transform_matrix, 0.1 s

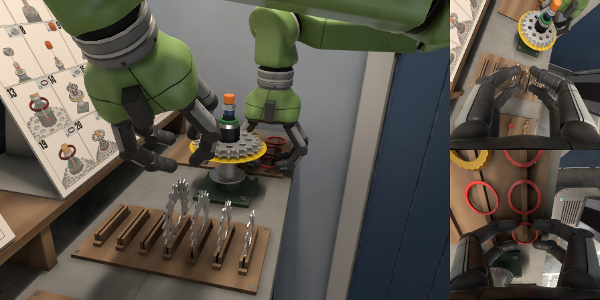R 461 -166 3, 0 0 -100, -100 0 0, 22, tips 18 -19 129, 18 19 129, -18 20 129, -18 -20 129. L 533 86 137, -7 -58 -81, -94 -23 25, 13, tips 18 14 147, 18 -14 147, -18 -14 147, -18 15 147. Base. Camera 397 435 300, 22 -89 -41, -97 -24 2
right matrix: 0.003 -1.000 0.001 0.461 -1.000 -0.003 0.000 -0.166 0.000 -0.001 -1.000 0.003; gripper: 0.022; thumb: 0.018 -0.019 0.129; index: 0.018 0.019 0.129; middle: -0.018 0.020 0.129; ring: -0.018 -0.020 0.129
left matrix: 0.329 -0.942 -0.072 0.533 -0.785 -0.230 -0.575 0.086 0.525 0.246 -0.815 0.137; gripper: 0.013; thumb: 0.018 0.014 0.147; index: 0.018 -0.014 0.147; middle: -0.018 -0.014 0.147; ring: -0.018 0.015 0.147
base: 0.000 0.000 0.000

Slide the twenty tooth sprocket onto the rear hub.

right gripper: 0.021; index: 0.018 0.018 0.129; middle: -0.018 0.017 0.128; ring: -0.018 -0.018 0.128
left matrix: 0.129 -0.991 -0.036 0.538 -0.878 -0.098 -0.469 0.098 0.462 0.092 -0.882 0.129; index: 0.018 -0.015 0.147; ring: -0.018 0.014 0.147
base: 0.000 0.000 -0.001
